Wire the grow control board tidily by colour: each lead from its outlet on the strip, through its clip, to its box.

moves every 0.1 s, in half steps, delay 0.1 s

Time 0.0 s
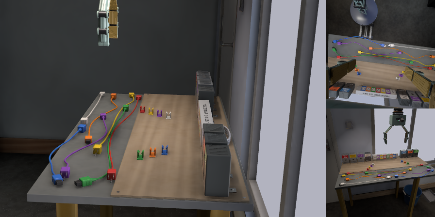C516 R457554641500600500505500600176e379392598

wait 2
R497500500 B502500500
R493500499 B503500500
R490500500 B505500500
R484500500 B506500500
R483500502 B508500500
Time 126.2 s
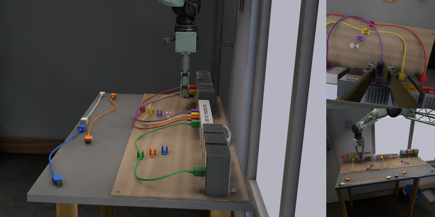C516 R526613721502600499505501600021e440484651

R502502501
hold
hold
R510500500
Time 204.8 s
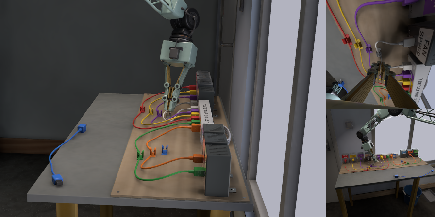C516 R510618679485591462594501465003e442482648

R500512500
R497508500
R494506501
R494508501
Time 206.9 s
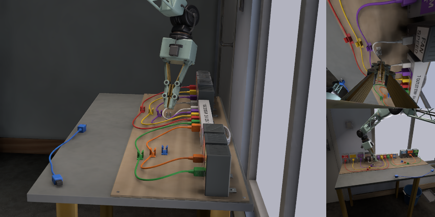C516 R510615679486592462594500465003e441480647

hold
hold
hold
R497498500
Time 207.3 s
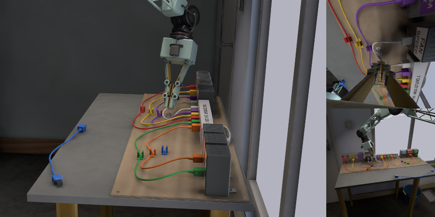C516 R510615679485591462594500465003e442480647

hold
R499498502
hold
hold
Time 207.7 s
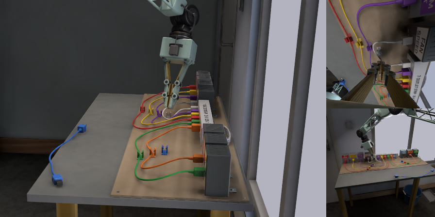C516 R510615680485591462594500465003e441480647

R500500500
R496500502504498498500
R488500506508498496500
R480500509515496494500
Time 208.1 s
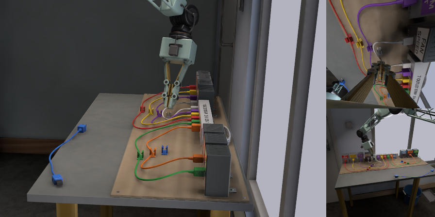C516 R509615680486592463594500465003e441479647

R474502513522496492500
R471498510525496491500
R471498510526496493500
R472498513525496494500
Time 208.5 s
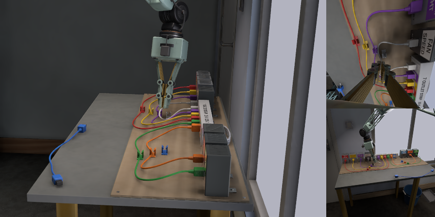C516 R504615682493597475595499468003e437464645

R472498513524496496500
R472500513524496496500
R470502512524496496500
R473508509521496496500
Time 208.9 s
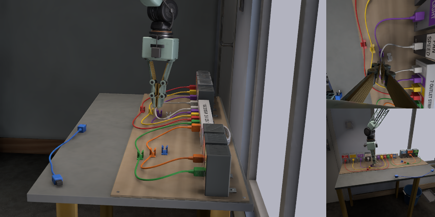C516 R498616685498600491596499471003e433450640

R475518506514498498500
R482522504507500501500
R489514501
R497504500502500501540
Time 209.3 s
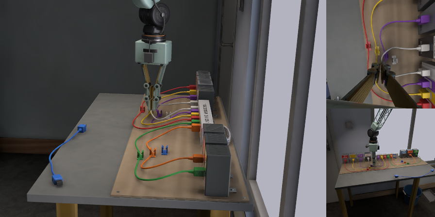C516 R493619686500600500596500472003e432445638

R500498500500500500540
R500500500500500500540
R499500502500500500540
R500500500500500500540
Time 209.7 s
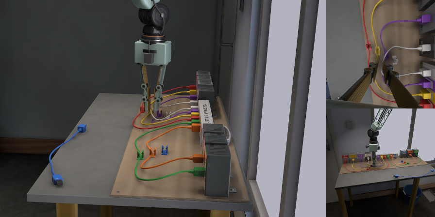C516 R493619686500600500596500472027e432445638

R500500500499500502536
hold
hold
hold
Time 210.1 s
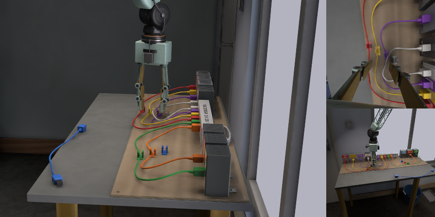C516 R493619686499600500596500472070e432446638

hold
R499492504
R494476511
R492464517
R491460518
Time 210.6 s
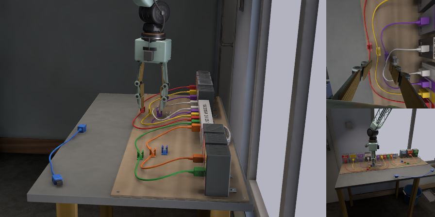C516 R493616687500600500596500472070e431445638

R494470513
R495484506
hold
hold
